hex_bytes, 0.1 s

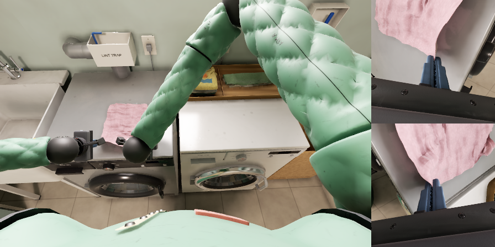R -149 679 354, 0 83 56, 0 -56 83, 2. L -379 673 348, 0 83 56, 1 56 -83, 2. Base. Head 0 56. Camera 723, 0 83 55, 100 -1 0

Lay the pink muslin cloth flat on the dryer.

80B82F7F68967FC7FEFFB7F17D47F57718007FEFFF800800800800800
